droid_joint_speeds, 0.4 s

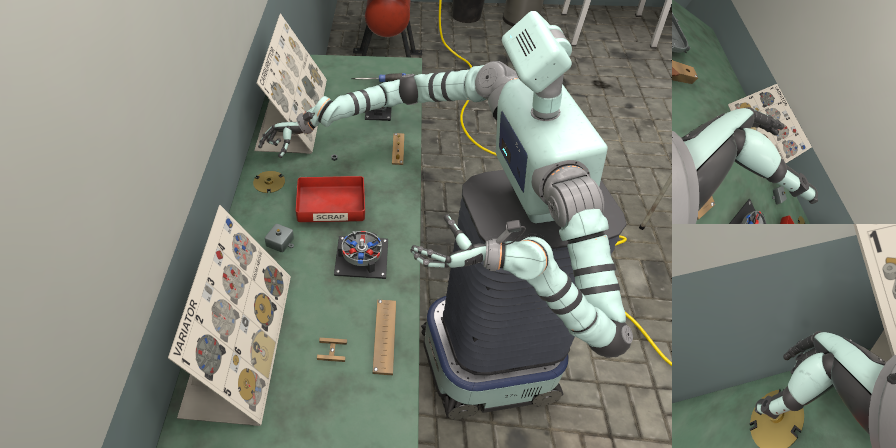R joints 49 52 -32 76 44 -41 111, 716 -314 109, 59 59 -54, 71 -70 0, 45, tips 13 0 104, 12 79 105, 5 36 63. L joints -2 53 40 143 81 -57 136, 408 316 347, 57 -81 15, -81 -53 26, 81, tips 13 10 103, 18 -89 104, 3 -89 105. Torso joints 239. Base. Camera 710 1135 1290, -9 -68 -73, -99 15 -3

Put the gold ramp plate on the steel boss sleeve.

[-0.12, -0.19, 0.01, -0.18, -0.27, 0.23, -0.05, 0.45, 0.000, 0.000, 0.000, 0.000, 0.000, 0.000, 0.000, 0.000, 0.000, 0.00, 0.00, 0.00, 0.00, 0.00, 0.00, 0.00, 0.00, 0.000, 0.000, 0.000, 0.000, 0.000, 0.000, 0.000, 0.000, 0.000, 0.000, 0.000, 0.000, 0.000]
